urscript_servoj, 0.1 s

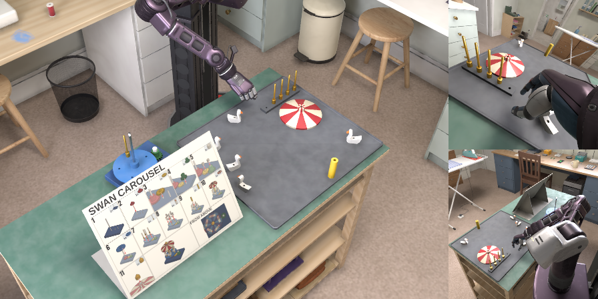R joints 59 119 -98 131 -136 14 -106, 285 -388 872, 14 34 -93, 92 -38 0, 17, tips 13 19 105, 13 60 105, 5 37 62, -8 34 56, -18 33 50. Torso joints 622. Base. Camera 770 -1786 2197, -26 62 -74, 92 39 0
servoj([1.0214, 2.0771, -1.7110, 2.2809, -2.3777, 0.2424, -1.8482])
rq_move(201)
set_thumb([0.013, 0.019, 0.105])
set_index([0.013, 0.060, 0.105])
set_middle([0.005, 0.037, 0.062])
set_ring([-0.008, 0.034, 0.056])
set_little([-0.018, 0.033, 0.050])
set_torso([0.622])
set_base([0.000, 0.000, 0.0000])

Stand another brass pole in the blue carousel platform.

servoj([1.0278, 1.9294, -1.5826, 2.2675, -2.3251, 0.3928, -1.8197])
rq_move(203)
set_index([0.013, 0.061, 0.105])
set_ring([-0.009, 0.034, 0.055])
set_torso([0.621])
set_base([0.000, 0.000, 0.0001])
